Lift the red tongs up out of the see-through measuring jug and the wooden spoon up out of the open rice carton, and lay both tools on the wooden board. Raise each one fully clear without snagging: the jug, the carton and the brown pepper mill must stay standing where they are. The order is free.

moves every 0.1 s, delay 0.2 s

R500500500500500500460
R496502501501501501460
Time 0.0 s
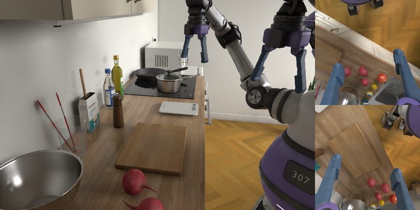C522 R537548485500600500557500418100e583530539 L574544392500600500557500418100e641517359

R489504503502503504460
R478509505503507508461
R467514507504510513500
R457518510505512517500
R452520511505514520500
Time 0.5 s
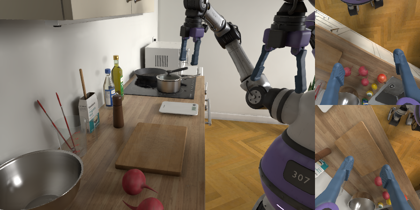C522 R530551486491600504550508414056e582530539 L574544392500600500557500418100e641517359

R449520512505515521500
R448520512505514522500
R448520511504513523500
R449519511503512524500
R449519511502512524500
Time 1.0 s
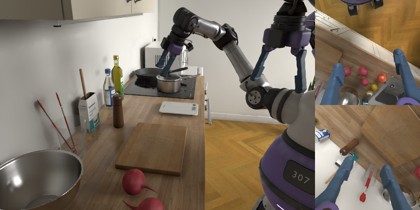C522 R503562492458589520519530406056e579532539 L574544392500600500557500418100e641517359

R449519511501511524500
R449519511501510524500
R449519511500510524500
R449519511499509524500
R450518511499508525500
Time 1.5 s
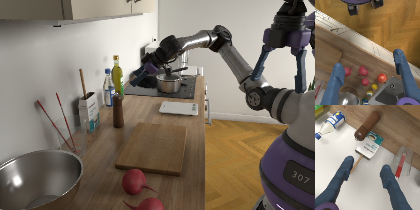C522 R474573499430563535483533407056e571534536 L574544392500600500557500418100e641517359

R450518512499507525500
R450518513498507525500
R453517513497506525500
R458515512497505524500
R468512510498503519500
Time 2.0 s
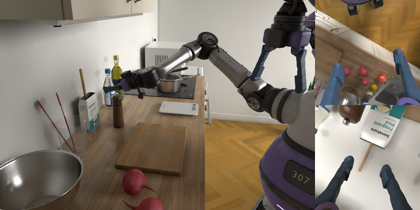C522 R446583505416528546457517411056e555540527 L574544392500600500557500418100e641517359

R479507507498501513500
R489503504498501507500
hold
R500499500500500501500
R500500500
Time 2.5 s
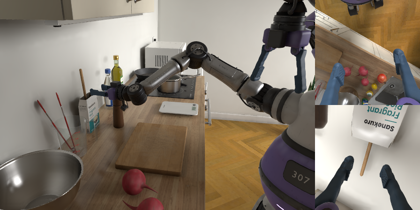C522 R433587509414508550450502413056e544550519 L574544392500600500557500418100e641517359

hold
R496501502
R491502505
R482505511
R472508516
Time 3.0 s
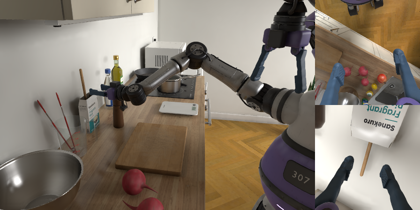C522 R432587510414508550450502413056e543550519 L574544392500600500557500418100e641517359

R469508517
R471506516
R479504512
R487502507
R494500503
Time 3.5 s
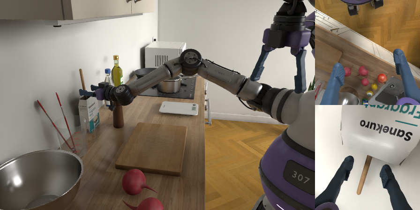C522 R418591519414508550450502414056e537556512 L574544392500600500557500418100e641517359

R498500501
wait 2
R500500500500500500460
R500500500500500500460
R499500501500500500460
R499500501500500500460
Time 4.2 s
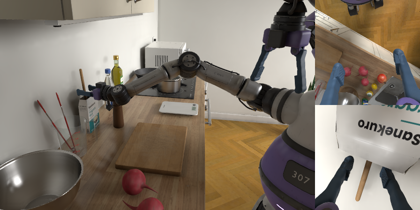C522 R415591520414508550450502413056e536559510 L574544392500600500557500418100e641517359

R500500500500500500468
hold
hold
hold
hold
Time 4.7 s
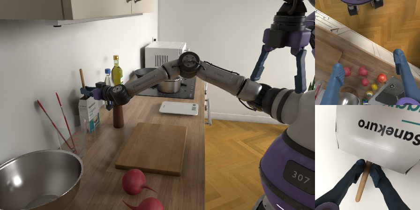C522 R415591520414508550450502413011e536559510 L574544392500600500557500418100e641517359

hold
hold
hold
R500497500
R500492500
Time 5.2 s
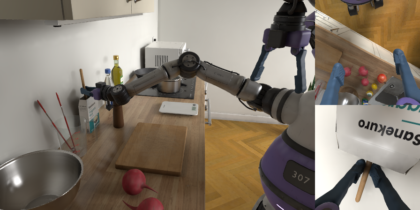C522 R415591520414508550450502413011e536559510 L574544392500600500557500418100e641517359

R500486500
R500481500e503495504
R500477500
R500476500
R500477499
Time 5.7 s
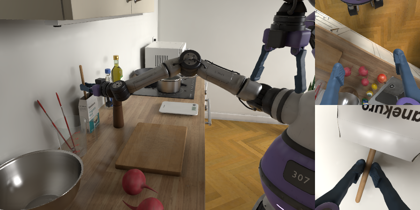C522 R415586520414508550450502413011e537557511 L574544392500600500557500418100e641517359

R500479499
R500485500
R500491501
R500496501
hold
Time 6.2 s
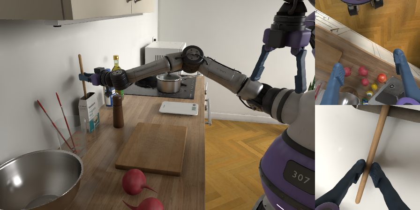C522 R415574520414508550450502413010e539553511 L574544392500600500557500418100e641517359

hold
hold
hold
hold
R500497499
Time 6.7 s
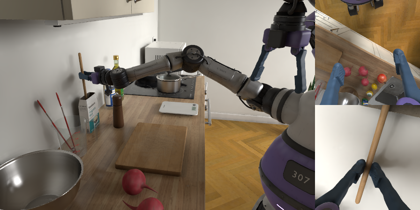C522 R415573520414508550450501413010e539552511 L574544392500600500557500418100e641517359

R501492499
R502485499500500499500
R503479499
R503473499
R502468498
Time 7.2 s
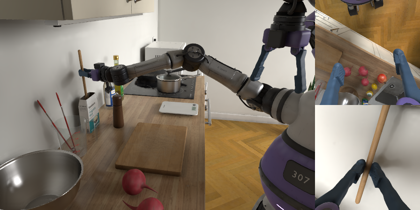C522 R415569520414508550450502413010e539551511 L574544392500600500557500418100e641517359

R502466498
R502466499e504493499
R501469499500500501500
R501474500
R501481499
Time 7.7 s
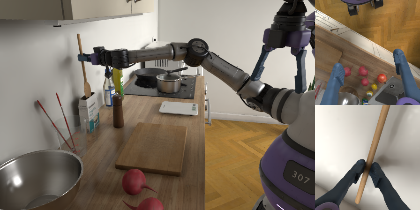C522 R417551519414509550450502413010e542545510 L574544392500600500557500418100e641517359

R500488499
R500494500501500501500
hold
hold
hold
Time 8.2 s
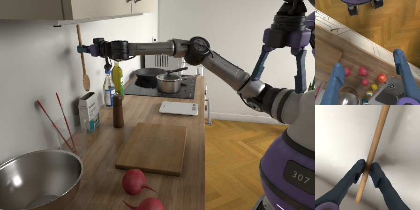C522 R417544519414507550450502413010e543543509 L574544392500600500557500418100e641517359

R504501499498500499500
R509502497495500498500
R516504496492501497500
R524508494489502496500
R532512492486503495500
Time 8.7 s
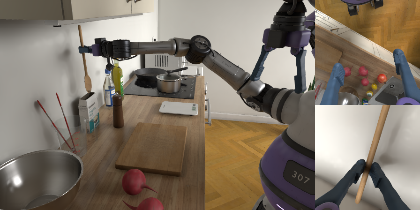C522 R420544518414511550450498413010e544542511 L574544392500600500557500418100e641517359

R538517491484503494500
R542522491483504493500e518500528
R543525491482505492500
R543529490482506492500
R543531489483506492500
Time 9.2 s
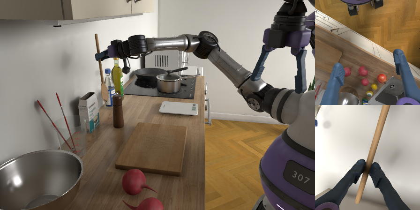C522 R440553513419534548444480419010e554539524 L574544392500600500557500418100e641517359

R544533490484506492500
R544535490484507492500
R542536489484507492500e506519520
R541537488484508491500e504522519
R541537488484508491500
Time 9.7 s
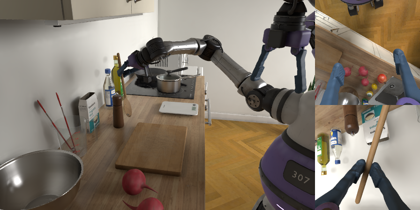C522 R464571507430558541433465435010e561544537 L574544392500600500557500418100e641517359

R540537488485508491500
R539537487485509490500
R538537487485510490500
R535537487486510490500
R533536487486510489500e499525508
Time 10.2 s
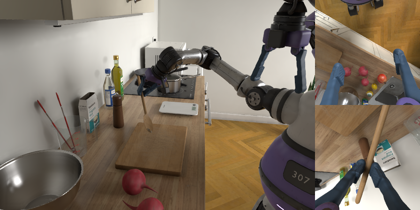C522 R486591500447579530418461457010e563557546 L574544392500600500557500418100e641517359

R531534487487510489500e502517507
R530533487487510490500e506505505
R527532488487511489500e507501505
R524529489488511489500
R521528489488511489500
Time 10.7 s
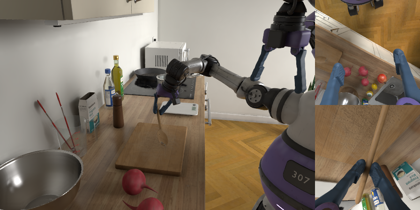C522 R504610493467593516406470483010e564568551 L574544392500600500557500418100e641517359

R518527490489511489500
R514524491490511489500
R511522493490511490500
R508521495492509492500
R505518497494507494500
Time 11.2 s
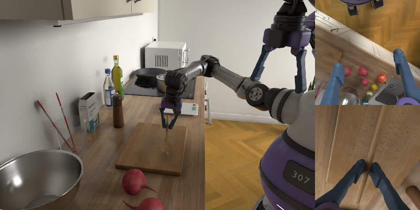C522 R514625487490599501401490509010e566569552 L574544392500600500557500418100e641517359

R502514498496505495500
R500511499
R501508500499501499500
R501504500
R500501500
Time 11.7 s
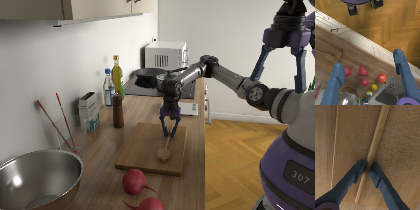C522 R516633486499600493402500519010e566570552 L574544392500600500557500418100e641517359

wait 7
R500500500500500500524
hold
hold
hold
hold
